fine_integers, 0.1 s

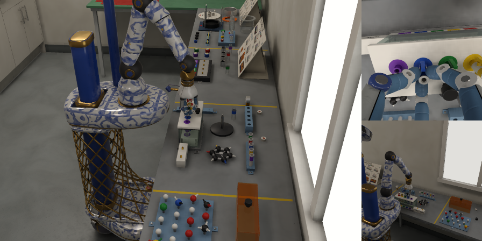R 340 -79 171, 0 1 -100, 55 84 1, 7, tips 0 -9 146, 12 7 146, -10 6 146. Base. Camera 520 -1665 1173, -11 83 -55, 99 12 -1
33963,-7893,17091,-8977,-30036,-191,723,0,-926,14628,1214,747,14598,-983,565,14649,0,0,0

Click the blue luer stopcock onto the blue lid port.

33972,-7900,17167,-8972,-30031,-185,0,0,-117,14252,217,49,14120,104,-57,14047,5,13,-1
